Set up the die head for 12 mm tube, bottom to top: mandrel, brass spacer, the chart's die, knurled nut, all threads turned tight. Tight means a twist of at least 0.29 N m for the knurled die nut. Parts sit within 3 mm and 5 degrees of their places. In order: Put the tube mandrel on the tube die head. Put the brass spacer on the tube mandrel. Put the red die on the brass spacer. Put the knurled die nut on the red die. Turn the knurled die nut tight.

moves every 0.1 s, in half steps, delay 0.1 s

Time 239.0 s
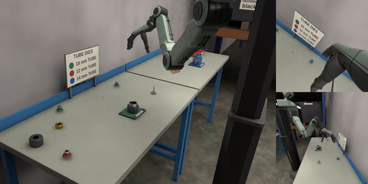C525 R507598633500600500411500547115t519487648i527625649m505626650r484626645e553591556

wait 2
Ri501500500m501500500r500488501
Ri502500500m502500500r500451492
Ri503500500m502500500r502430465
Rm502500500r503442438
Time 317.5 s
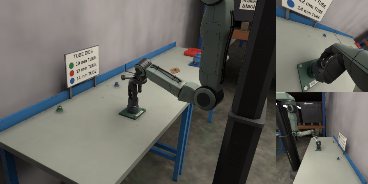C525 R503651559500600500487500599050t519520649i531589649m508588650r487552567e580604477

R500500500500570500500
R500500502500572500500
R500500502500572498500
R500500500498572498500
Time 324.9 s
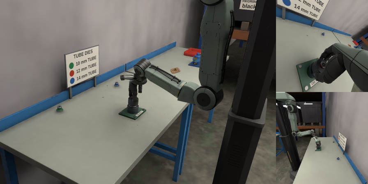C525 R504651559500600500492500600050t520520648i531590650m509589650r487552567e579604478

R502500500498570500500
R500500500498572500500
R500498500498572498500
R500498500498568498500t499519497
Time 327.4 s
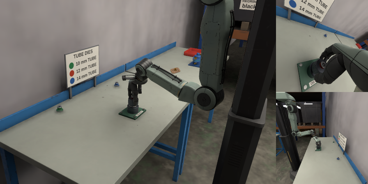C525 R503651559500600500473501596061t520516649i531596650m508597650r487549579e581604476

R500500500500448500500
R498500500500450502500
R498500500500450502500
R500500500500448502500
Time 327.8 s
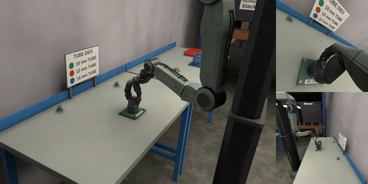C525 R503651558501600500438501578061t520516649i531596650m508597650r487548579e581603473

R500500500500446502500
R500500500500444500500
R500500502500440500500
R500500500500436500500
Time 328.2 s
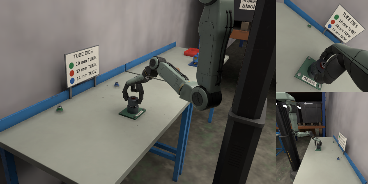C525 R503651558500600500412500547061t520516649i531596650m508597650r487548579e576604475

R498500500498430500500
R498500500498428500500
R500500500498428500500
R502500500498428498500
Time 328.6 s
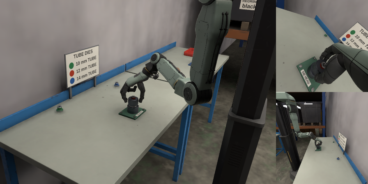C525 R503651558499600500400499497061t520516649i531596650m508597650r487548579e570604487

R502500500498432498500
R500500498498444500500
R498500498498460500500
R500500500500480498500
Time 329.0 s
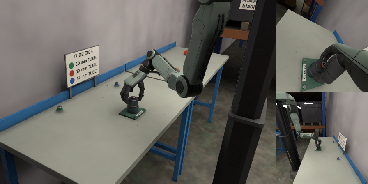C525 R503651558499600500414499449061t520516649i531596650m508597650r487548579e563603501

hold
hold
hold
hold
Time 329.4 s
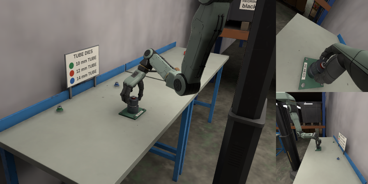C525 R503651558500600500419500442061t520516649i531596650m508597650r487548579e562602503

Rt500502500i500497500m500497499
Rt500505500i500495500m500494499
R500500498500502500500i500495500
Rt500505500i500495500m500495500
R500500500500504500500t500499500i500495500m500495500
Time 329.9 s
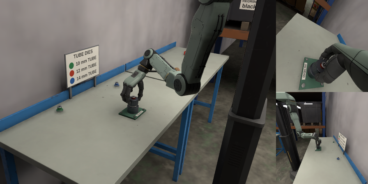C525 R503651558500600500418500443054t519518649i531591650m508592650r487548579e562602503

R500500500500508500500t501500500i500499500m500500501
R500500500500520500500t501507499i499497499m500498499r500500499
R500500502500534500500t501515498i499495499m500495498r500500496
R500500500500550500500t501520497i499492498m499492497
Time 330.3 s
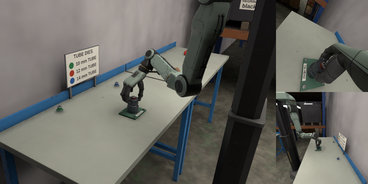C525 R503651558500600500412500452052t519519649i531589650m508591650r487549579e563602501

R500498500500564500500t501518497i499492499r500500496
R500498500502572500500t502519497i499491499m500491498r500500497
R500500500502572500500r500500497
R500500500502570500500r500501497
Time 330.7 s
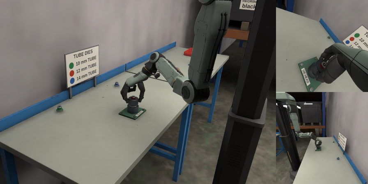C525 R503651558500600499400500499050t519520648i531589650m508590649r487549574e569604489

R500500500502568500500
R500500500502564500500r500501497
R500500500502558498500
R500500500502554498500r500501497
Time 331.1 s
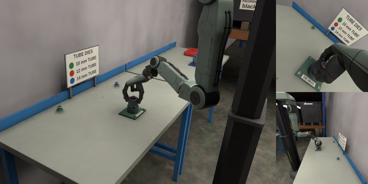C525 R503651558500600499412500548050t519520648i531589650m508590649r487550570e575604476

R502500500500554500500
R502500500500552500500
R502500500500552498500i498490498r500501499
R502500498500552498500
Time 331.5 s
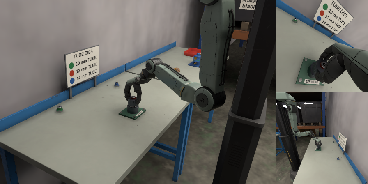C525 R503651558500600500438500578050t519521648i531589650m508590649r487551568e580603472

R502500498500552500500
R502500500500552500500
R502498500500554500500
R502498500500556498500
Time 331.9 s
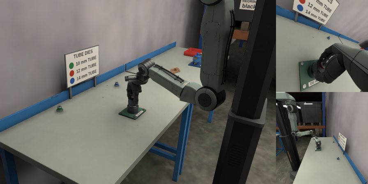C525 R503651558500600500473500596050t520521649i531589650m508590650r487551567e581603475

R502500500500562498500
R502500500500568500500
R502498498500570500500
R500498498498570498500
